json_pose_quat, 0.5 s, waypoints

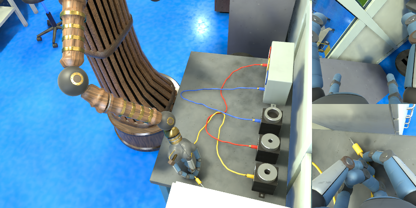R 644 -608 15, 53 -36 -77, -64 43 -64, 0, tips 0 19 151, 10 -1 176, 0 -24 109, -6 -1 173. L 576 480 400, 83 5 -56, 5 -100 -1, 195, tips 0 110 179, 110 0 179, 0 -110 179, -110 0 179. Camera 886 -1081 1282, -36 49 -80, 90 41 -15
{"right": {"position": [0.644, -0.608, 0.015], "rotation": [0.159, -0.441, 0.830, -0.303], "gripper": 0.000, "thumb": [0.000, 0.019, 0.151], "index": [0.010, -0.001, 0.176], "middle": [0.000, -0.024, 0.109], "ring": [-0.006, -0.001, 0.173]}, "left": {"position": [0.576, 0.480, 0.400], "rotation": [0.017, -0.883, -0.019, -0.468], "gripper": 0.195, "thumb": [0.000, 0.110, 0.179], "index": [0.110, 0.000, 0.179], "middle": [0.000, -0.110, 0.179], "ring": [-0.110, 0.000, 0.179]}}

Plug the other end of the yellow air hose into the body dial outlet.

{"right": {"position": [0.644, -0.605, 0.033], "thumb": [0.000, 0.024, 0.144], "index": [-0.007, 0.000, 0.165], "middle": [0.000, -0.026, 0.113], "ring": [0.010, 0.000, 0.161]}, "left": {"rotation": [0.017, -0.883, -0.020, -0.469]}}
